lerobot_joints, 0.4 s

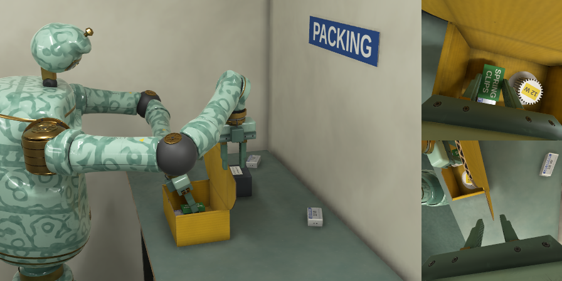R joints 100 33 -72 87 140 -134 13, 543 -171 257, 1 4 -100, 100 1 1, 36. L joints 90 20 -103 111 83 -96 127, 467 44 49, 37 1 -93, 1 -100 0, 44. Torso joints 288. Base. Camera 187 -1496 782, 21 93 -32, 97 -22 -2
{"right_j1.pos": 99.7, "right_j2.pos": 32.5, "right_j3.pos": -72.3, "right_j4.pos": 86.9, "right_j5.pos": 139.8, "right_j6.pos": -133.6, "right_j7.pos": 13.4, "right_grip.pos": 33, "left_j1.pos": 89.6, "left_j2.pos": 20.4, "left_j3.pos": -103.1, "left_j4.pos": 110.7, "left_j5.pos": 82.6, "left_j6.pos": -96.5, "left_j7.pos": 126.9, "left_grip.pos": 40, "t1.pos": 288.1, "forward.pos": 0.0, "left.pos": 0.0, "turn_left.pos": 0.0}

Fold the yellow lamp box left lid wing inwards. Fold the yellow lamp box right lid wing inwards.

{"right_j1.pos": 99.7, "right_j2.pos": 32.5, "right_j3.pos": -72.3, "right_j4.pos": 86.9, "right_j5.pos": 139.8, "right_j6.pos": -133.6, "right_j7.pos": 13.4, "right_grip.pos": 33, "left_j1.pos": 89.4, "left_j2.pos": 20.3, "left_j3.pos": -103.1, "left_j4.pos": 110.3, "left_j5.pos": 82.4, "left_j6.pos": -96.4, "left_j7.pos": 127.0, "left_grip.pos": 55, "t1.pos": 288.1, "forward.pos": 0.0, "left.pos": -0.1, "turn_left.pos": 0.0}
